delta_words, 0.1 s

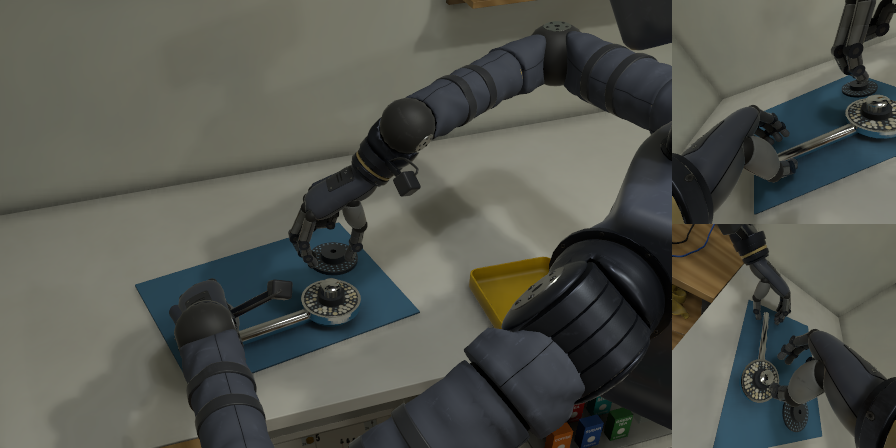R -4 811 1051, 0 100 0, -99 0 -13, 39, tips 15 20 124, 24 74 125, 6 74 125, -10 40 66, -21 39 60. L -146 883 972, 19 91 38, 46 26 -85, 37, tips 15 -21 124, 21 -73 125, 4 -73 126, -12 -74 122, -27 -76 109. Base. Camera 926, 0 58 81, 100 0 0

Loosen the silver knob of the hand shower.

R right 0 open 1t500500500i500500500m500500500r500500501l501500499 L down 13 tipaway 0 open 1t500500500i500500500m500500500r500500500l500500500 B500500500
